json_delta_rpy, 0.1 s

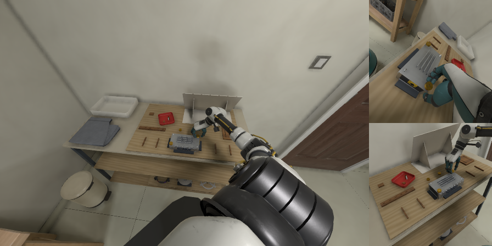R 414 -475 80, 0 0 -100, 69 73 0, 31, tips 15 24 124, 24 70 125, 6 70 125, -10 40 66, -21 39 60. Base. Head -39 45. Camera 53 -57 760, 55 -44 -71, -63 -78 0

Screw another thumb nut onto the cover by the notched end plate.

{"arm": {"position": {"x": 0.8, "y": 0.0, "z": -0.6}, "rotation": {"roll": -0.1, "pitch": 0.0, "yaw": 9.0}}}
